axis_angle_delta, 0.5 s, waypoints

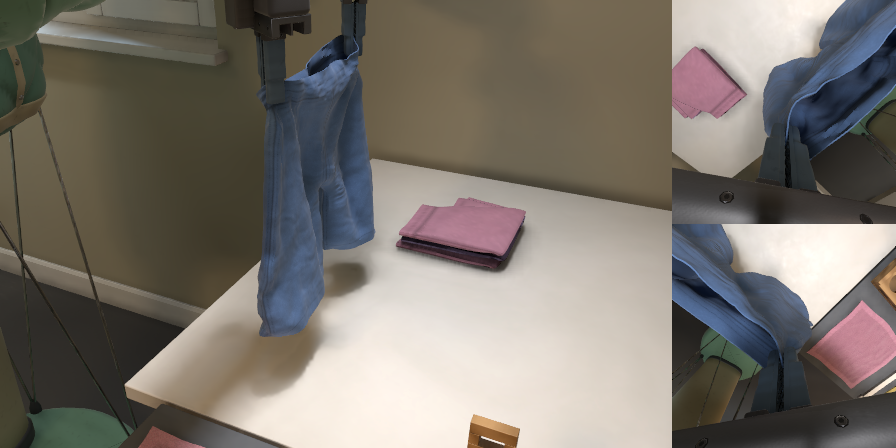R 639 -75 402, 0 1 -100, 71 -70 -1, 3. L 676 162 403, 0 0 -100, -90 -43 0, 2. Base. Camera 903 -763 622, -23 85 -47, 96 26 0

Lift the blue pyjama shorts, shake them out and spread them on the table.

right position: 0.0 -0.1 0.0; rotation: -0.95 0.18 0.27 0.4; gripper: 0.5
left position: 0.1 0.1 0.0; rotation: 0.18 -0.72 0.67 0.1; gripper: 0.0
base: 0.0 0.0 0.0
